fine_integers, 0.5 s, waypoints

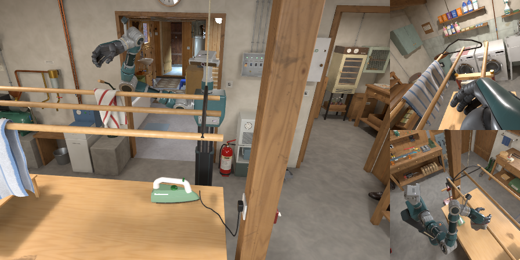R 450 -469 786, 84 0 -55, 1 -100 1, 38, tips 15 20 124, 21 73 126, 4 73 125, -12 74 122, -28 76 109. Camera 1446 16 939, -90 -6 -42, -8 100 2
44963,-46928,78605,27629,126,14916,3800,1496,2008,12428,2091,7306,12551,376,7312,12541,-1210,7383,12208,-2761,7588,10885

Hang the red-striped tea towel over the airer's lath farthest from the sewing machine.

38304,-46897,80352,26826,58,16400,3801,1487,2020,12428,2078,7351,12533,373,7319,12538,-1208,7389,12205,-2755,7595,10882
